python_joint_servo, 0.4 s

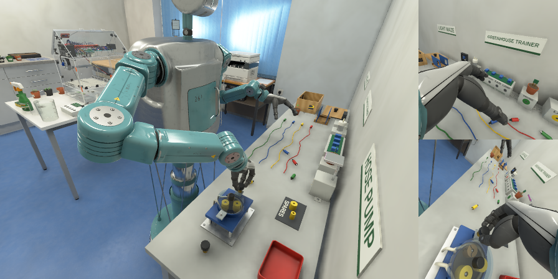R joints 76 58 -96 113 87 -40 -24, 396 -163 110, 0 0 -100, 27 96 0, 19, tips 14 30 124, 24 64 126, 6 64 125. L joints -24 23 20 144 13 -56 79, 396 343 202, 66 -40 -63, -59 -80 -11, 96, tips 15 12 123, 21 -106 124, 4 -106 125. Torso joints 389. Base. Camera 572 -658 575, -46 74 -49, 83 55 4
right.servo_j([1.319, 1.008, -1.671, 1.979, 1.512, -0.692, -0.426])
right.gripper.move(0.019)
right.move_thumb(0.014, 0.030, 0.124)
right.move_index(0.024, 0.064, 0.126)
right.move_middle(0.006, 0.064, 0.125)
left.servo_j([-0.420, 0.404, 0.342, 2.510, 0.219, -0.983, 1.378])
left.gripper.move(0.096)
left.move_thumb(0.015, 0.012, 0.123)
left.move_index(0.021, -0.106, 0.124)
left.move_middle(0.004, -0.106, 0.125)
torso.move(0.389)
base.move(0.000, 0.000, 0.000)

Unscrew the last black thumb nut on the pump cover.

right.servo_j([1.339, 0.792, -1.614, 1.638, 1.992, -1.159, -1.423])
right.gripper.move(0.005)
right.move_thumb(0.016, 0.045, 0.119)
right.move_index(0.023, 0.052, 0.123)
right.move_middle(0.006, 0.058, 0.123)
left.servo_j([-0.421, 0.404, 0.343, 2.511, 0.220, -0.984, 1.378])
